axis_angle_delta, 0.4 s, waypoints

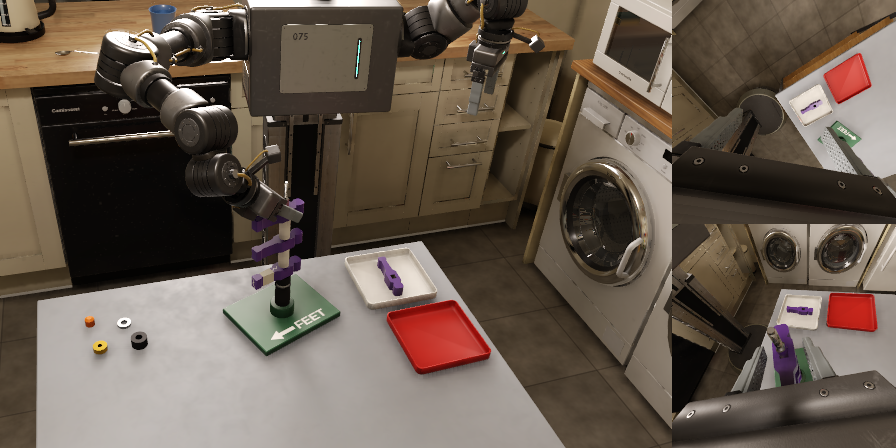R 549 -158 281, -38 66 -64, 87 49 0, 50. L 401 279 428, 0 0 -100, 78 -63 0, 110. Camera 1638 -355 1050, -78 22 -58, 22 97 7

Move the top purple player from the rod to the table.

right position: 0.0 0.0 0.0; rotation: 0.42 -0.16 -0.89 0.1; gripper: 1.0
left position: 0.0 0.0 -0.1
